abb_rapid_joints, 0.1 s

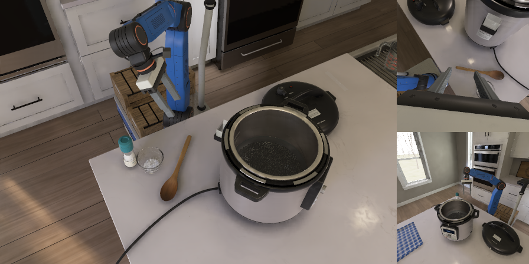R joints 42 -11 82 27 107 -83, 635 -243 206, 29 32 -90, 75 -66 0, 70. Camera 1383 -548 1056, -55 30 -78, 48 88 0
MoveAbsJ [42.3,-10.6,82.0,26.8,107.0,-82.9], vmax, fine, tool0;
g_MoveTo 70.0;

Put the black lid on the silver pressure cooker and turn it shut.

MoveAbsJ [37.5,-14.0,85.7,30.5,107.0,-83.0], vmax, fine, tool0;
